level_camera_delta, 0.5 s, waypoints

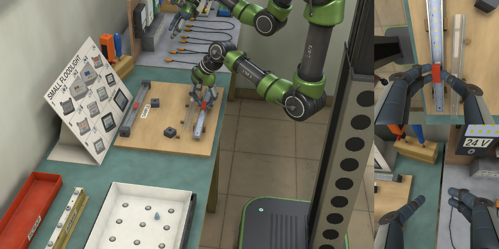R -61 881 1833, -53 85 0, -1 0 100, 44, tips 0 -31 145, 12 30 146, -12 30 146. L 59 985 1448, 4 100 -1, -95 4 32, 12, tips 0 14 145, 12 -17 146, -12 -13 147. Base. Camera 1062, 0 60 80, 100 0 0

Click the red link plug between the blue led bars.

R500500500500500500501t500500500i500500500m500500500 L498506499500500501488t500488495i500509497m500512495 B500500500
